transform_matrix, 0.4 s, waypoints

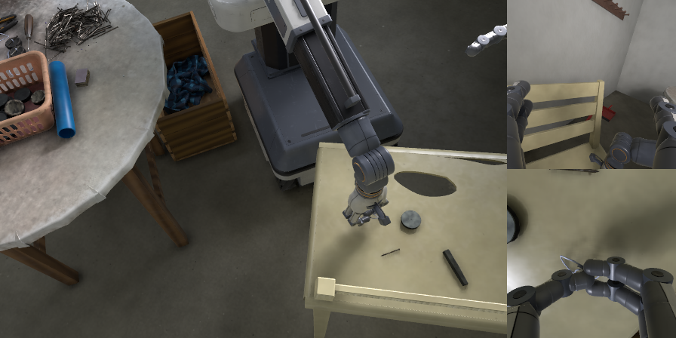R 608 -105 458, 6 1 -100, 13 -99 0, 0, tips 0 -6 129, 12 1 130, -12 1 130. L 627 90 930, 56 -83 -4, -82 -56 14, 126, tips 0 75 145, 12 -74 147, -12 -74 147. Camera 952 -384 1487, -49 5 -87, 31 95 -12
right matrix: 0.990 0.126 0.058 0.608 0.125 -0.992 0.012 -0.105 0.059 -0.005 -0.998 0.458; gripper: 0.000; thumb: 0.000 -0.006 0.129; index: 0.012 0.001 0.130; middle: -0.012 0.001 0.130
left matrix: 0.135 -0.817 0.560 0.627 0.045 -0.560 -0.827 0.090 0.990 0.137 -0.039 0.930; gripper: 0.126; thumb: 0.000 0.075 0.145; index: 0.012 -0.074 0.147; middle: -0.012 -0.074 0.147

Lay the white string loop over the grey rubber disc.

right matrix: 0.942 0.212 0.260 0.618 0.202 -0.977 0.065 -0.051 0.268 -0.008 -0.963 0.507; thumb: 0.000 -0.003 0.127; index: 0.012 -0.002 0.129; middle: -0.012 0.000 0.129
left matrix: 0.141 -0.818 0.557 0.627 0.044 -0.557 -0.829 0.090 0.989 0.142 -0.042 0.930
